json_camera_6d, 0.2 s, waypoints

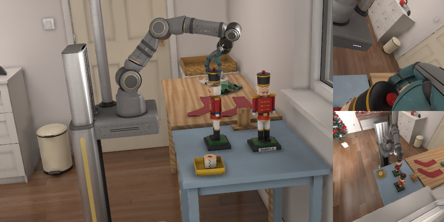R 213 -174 1920, 7 94 32, -67 -20 72, 49, tips 13 6 105, 18 68 105, 3 67 105. Base. Camera 822, -8 -94 -32
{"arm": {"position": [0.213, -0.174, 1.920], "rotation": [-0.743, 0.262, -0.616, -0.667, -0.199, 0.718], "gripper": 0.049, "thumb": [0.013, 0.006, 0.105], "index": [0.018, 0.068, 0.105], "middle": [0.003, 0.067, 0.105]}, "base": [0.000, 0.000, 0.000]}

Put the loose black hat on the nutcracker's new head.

{"arm": {"position": [0.213, -0.169, 1.922], "rotation": [-0.742, 0.263, -0.616, -0.667, -0.198, 0.719], "gripper": 0.034, "thumb": [0.014, 0.029, 0.102], "index": [0.017, 0.053, 0.103], "middle": [0.003, 0.058, 0.103]}, "base": [0.000, 0.000, 0.000]}
